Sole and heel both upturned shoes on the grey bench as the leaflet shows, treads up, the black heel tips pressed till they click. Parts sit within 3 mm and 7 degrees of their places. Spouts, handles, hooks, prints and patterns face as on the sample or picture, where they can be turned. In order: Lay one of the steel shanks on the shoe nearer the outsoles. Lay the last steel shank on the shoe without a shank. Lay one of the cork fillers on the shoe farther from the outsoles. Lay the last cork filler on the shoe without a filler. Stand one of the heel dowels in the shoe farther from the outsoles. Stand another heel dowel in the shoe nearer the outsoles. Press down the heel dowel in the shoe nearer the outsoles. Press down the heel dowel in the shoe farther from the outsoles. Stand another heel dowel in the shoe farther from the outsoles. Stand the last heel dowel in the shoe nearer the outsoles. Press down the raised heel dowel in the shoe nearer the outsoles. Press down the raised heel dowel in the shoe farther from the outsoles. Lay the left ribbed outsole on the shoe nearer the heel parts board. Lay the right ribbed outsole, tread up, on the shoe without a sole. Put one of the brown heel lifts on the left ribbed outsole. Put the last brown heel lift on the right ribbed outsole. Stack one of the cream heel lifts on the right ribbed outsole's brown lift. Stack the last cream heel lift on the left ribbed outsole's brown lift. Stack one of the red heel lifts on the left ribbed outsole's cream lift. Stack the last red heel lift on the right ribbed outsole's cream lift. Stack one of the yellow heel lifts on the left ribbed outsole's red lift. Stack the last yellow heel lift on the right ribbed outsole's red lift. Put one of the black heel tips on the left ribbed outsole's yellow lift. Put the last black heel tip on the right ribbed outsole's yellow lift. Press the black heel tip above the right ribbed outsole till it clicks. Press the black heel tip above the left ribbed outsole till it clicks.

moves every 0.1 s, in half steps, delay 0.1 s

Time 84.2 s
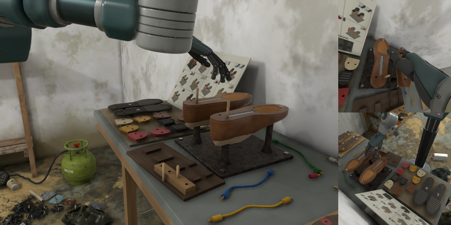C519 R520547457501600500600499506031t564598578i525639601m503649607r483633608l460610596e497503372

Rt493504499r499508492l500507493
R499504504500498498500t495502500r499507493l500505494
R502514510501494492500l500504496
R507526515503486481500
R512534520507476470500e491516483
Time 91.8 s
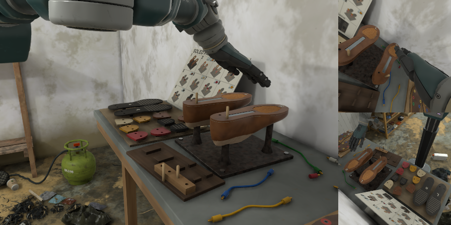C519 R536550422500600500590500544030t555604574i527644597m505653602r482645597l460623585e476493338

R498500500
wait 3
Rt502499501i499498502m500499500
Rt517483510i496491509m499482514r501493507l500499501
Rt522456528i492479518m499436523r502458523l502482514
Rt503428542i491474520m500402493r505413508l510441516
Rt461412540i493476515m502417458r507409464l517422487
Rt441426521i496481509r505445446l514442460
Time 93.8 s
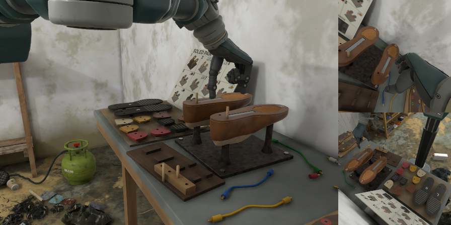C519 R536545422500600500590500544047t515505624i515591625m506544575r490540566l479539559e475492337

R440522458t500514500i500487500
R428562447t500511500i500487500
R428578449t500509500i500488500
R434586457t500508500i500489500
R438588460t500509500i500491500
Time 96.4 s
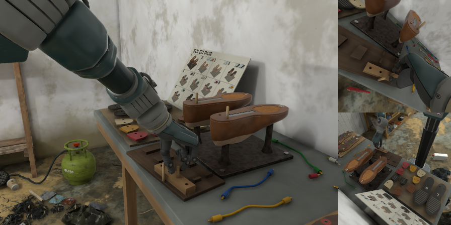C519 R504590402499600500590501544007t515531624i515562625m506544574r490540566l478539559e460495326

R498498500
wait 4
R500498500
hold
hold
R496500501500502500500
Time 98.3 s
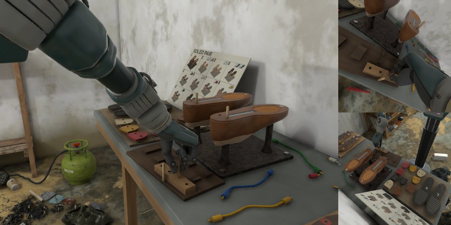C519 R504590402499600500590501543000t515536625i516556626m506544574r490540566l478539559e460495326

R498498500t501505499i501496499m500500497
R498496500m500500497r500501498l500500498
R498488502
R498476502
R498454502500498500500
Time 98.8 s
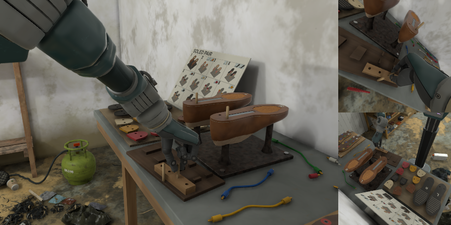C519 R504588402499600500590501543000t515537624i516556626m506544570r490541562l479539557e460494326

R501432506500496500500e466486481
R513412516500492500500e471490485
R527402530500486500500e486496492
R542400544500478500500
R552406552500474500500
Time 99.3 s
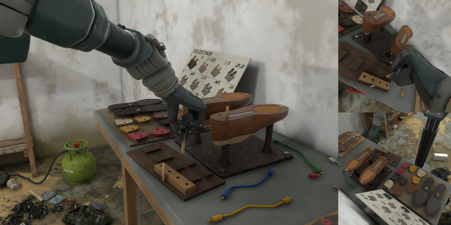C519 R509568406499600500587500550000t515537624i516556626m506544570r490541562l479539556e454492323

R559414561500472500500
R564422564500474500500
R567434570500474500500e573500548
R567450570500476498500e572496555
R557486557500482498500e559498549
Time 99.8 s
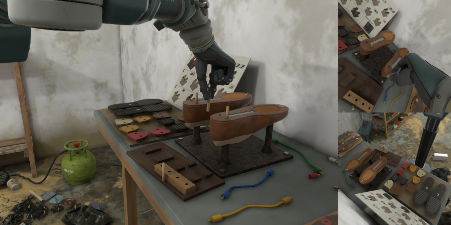C519 R528547424499600500571501571000t515537624i516556626m506544570r490541562l479539556e472493335

R539522540502490498500e541504536
R518534519502496500500
R503526506
R496514501
R496504501500500498500
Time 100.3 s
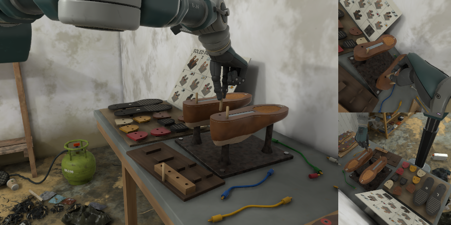C519 R534552430499600500567500574000t515537624i516556626m506544570r490541562l479539556e478494340

hold
hold
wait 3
R496504501
R496508501502500498500
R496508501
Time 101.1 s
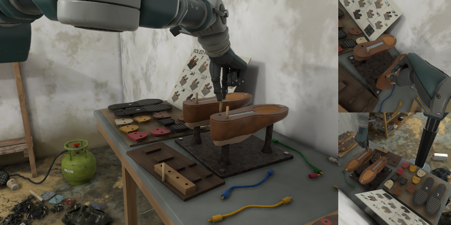C519 R534553430500600500567500574000t515537624i516556626m506544570r490541562l479539556e478494340

R496506503502500500500
R496508503
R496508501
R496506501
hold
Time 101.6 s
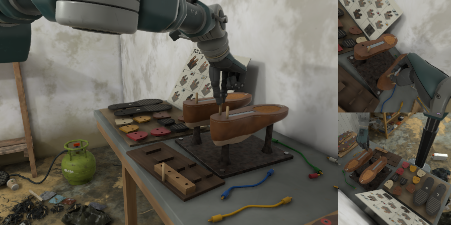C519 R534555430500600501567499574000t515537624i516556626m506544570r490541562l479539556e477494340

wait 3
R498498500t501502500i500498500
Rt499500500i500499500
Rt500499500i500501500
R496498501t500498500i500502500
Rt500498500i500503500
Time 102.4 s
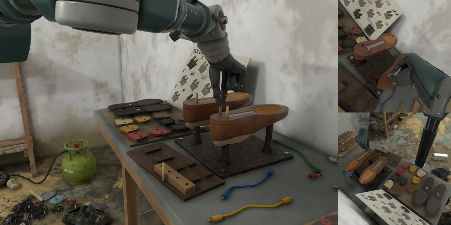C519 R534555430500600501567499574000t515536625i516557626m506544570r490541562l479539556e478494340

Rt500497500i500503500
Rt500496500i499506500m500500502r500500501l500500501
Rr500500502l500500502
R496498503i499503499m500500502
Rm500500502r500500502l500500502
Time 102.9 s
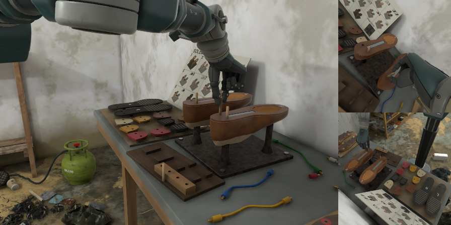C519 R534555430500600501567499574007t514531625i516563626m506544572r490541564l479539558e477494340

Rm500500502
Rm500500502r500499501
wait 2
R496488501
R494476501
R491456497500504500500
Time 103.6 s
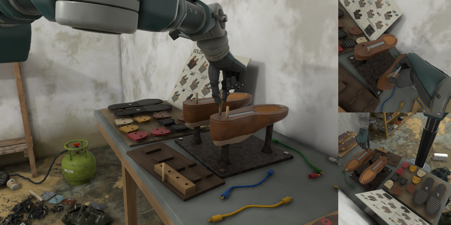C519 R533554430500600501567499574007t515531625i515563625m506544574r490540566l478539559e477494340

R482448491500512500500
R455470473498530500500
R432504457498550500500
R427530454500562500500
R436542460500564500500
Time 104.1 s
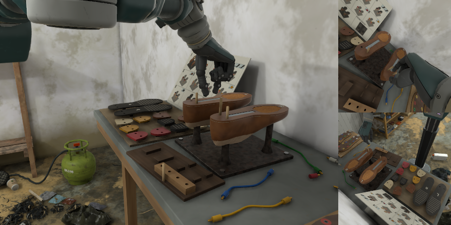C519 R522549422501600501587499549007t515531625i515563625m506544574r490540566l478539559e469493332

R446544467500564500500
R448546470500566500500
R450548470500566502500
R450548470500566502500
R450550470498566502500
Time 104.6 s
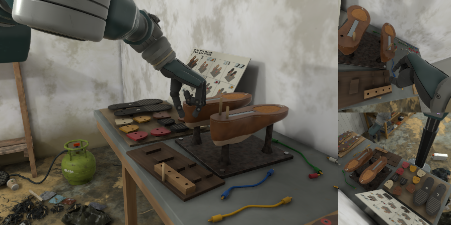C519 R510560414501600501600499498007t515531625i515563625m506544574r490540566l478539559e470495333

R450554470498566502500e534520533
R450560470498564502500e534520535
R450562470498562500500
R454564471498552500500
R464558478500538500500
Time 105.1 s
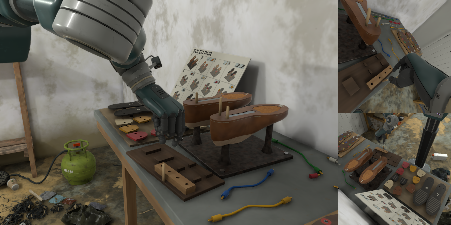C519 R497575405501600500583499444007t515531625i515563625m506544574r490540566l478539559e478501341

R478544488500520502500
R489528496
R496514501
R498504502500500500500
hold
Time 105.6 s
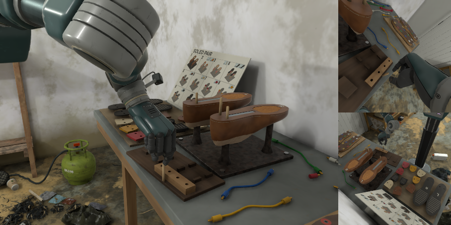C519 R494584403500600500575500434007t515531625i515563625m506544574r490540566l478539559e480506344

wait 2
R501510504
R504520510
R506526511
R506524509502500498500
R501516506
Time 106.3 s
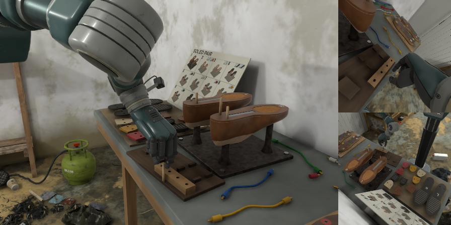C519 R495588405500600500575500434007t515531625i515563625m506544574r490540566l478539559e482509347

hold
hold
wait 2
R498498500t500506500i500496500
hold
Rt500506500i500496500
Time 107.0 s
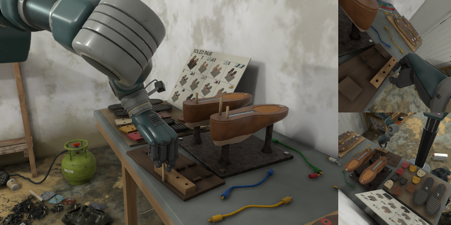C519 R495590405501600500575500434004t515534625i515561625m506544574r490540566l478539559e482509347

Rt500505500i500495500
Rt500505500
Rt500503500i500498500
Rt501504498i501497498m500500499r500500499l501500499
Rm500500497r500500498l501500498
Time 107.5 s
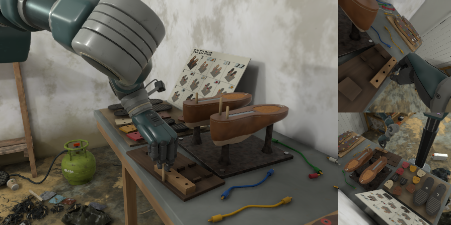C519 R495590405501600500575500434000t515539625i516558626m506544574r490540566l478539559e482509347

Rt501506499i501494499
Rt500505499m500500497r500501498l500500498
R498494500
R496486501
R496470503
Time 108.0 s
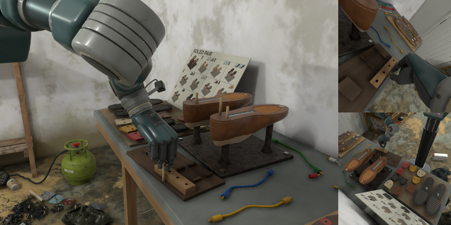C519 R495589405501600500575500434000t515539625i516557626m507544570r491541563l479539557e482509347

R499452504
R505436519498496500500
R514428544498486500500e519476515
R520424568500476500500
R526426579500472500500
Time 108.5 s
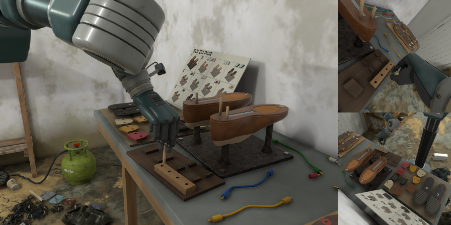C519 R497576409501600500578500437000t514539625i516557626m507544570r491541563l479539557e483505347

R526430583500466500500
R527432585500462500500
R527436587500460500500t502505498m500500499r499500499
R527440589500460500500
R530442592500460500500e526472546
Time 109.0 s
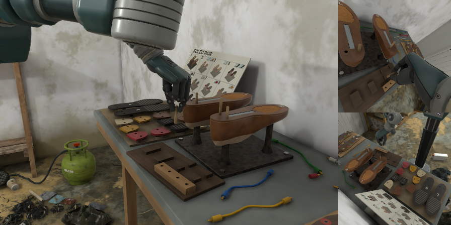C519 R505557433500600500595500467000t515539625i516557626m507544570r490541562l479539557e493499362

R530446594502462500500e525468549
R531456596502464500500
R531468596500468500500
R528490582500474498500
R518522558502482498500
